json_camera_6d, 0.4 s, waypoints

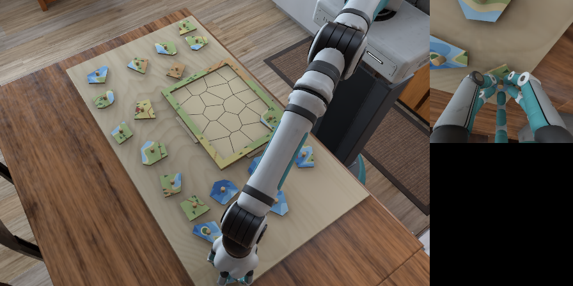R 40 309 829, -6 63 78, 8 78 -62, 23, tips 0 -20 147, 19 -6 147, 12 16 146, -12 16 146, -19 -6 146. Base. Camera 907, -1 -53 -85
{"arm": {"position": [0.040, 0.309, 0.829], "rotation": [0.996, -0.024, 0.091, 0.076, 0.778, -0.623], "gripper": 0.023, "thumb": [0.000, -0.020, 0.147], "index": [0.019, -0.006, 0.147], "middle": [0.012, 0.016, 0.146], "ring": [-0.012, 0.016, 0.146], "little": [-0.019, -0.006, 0.146]}, "base": [0.000, 0.000, 0.000]}

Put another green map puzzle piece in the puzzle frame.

{"arm": {"position": [0.040, 0.307, 0.831], "rotation": [0.996, -0.014, 0.089, 0.067, 0.780, -0.623], "gripper": 0.012, "thumb": [0.000, -0.012, 0.147], "index": [0.011, -0.003, 0.147], "middle": [0.008, 0.012, 0.146], "ring": [-0.008, 0.011, 0.147], "little": [-0.012, -0.004, 0.147]}, "base": [0.001, 0.000, 0.000]}
